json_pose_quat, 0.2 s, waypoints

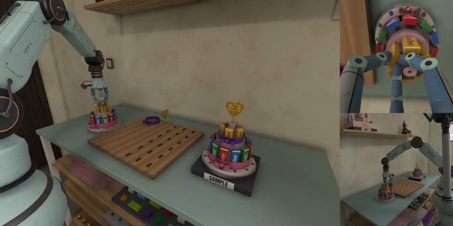R 493 281 1007, 1 -2 -100, 47 88 -2, 6, tips 0 -16 146, 6 6 144, -7 6 143. Base. Camera -73 -555 1286, 79 51 -34, 55 -84 0
{"arm": {"position": [0.493, 0.281, 1.007], "rotation": [0.007, 0.243, 0.970, -0.010], "gripper": 0.006, "thumb": [0.000, -0.016, 0.146], "index": [0.006, 0.006, 0.144], "middle": [-0.007, 0.006, 0.143]}, "base": [0.000, 0.000, 0.000]}

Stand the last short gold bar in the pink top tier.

{"arm": {"position": [0.493, 0.282, 1.007], "gripper": 0.003, "thumb": [0.000, 0.007, 0.132], "index": [0.001, -0.008, 0.137], "middle": [-0.002, -0.007, 0.137]}}
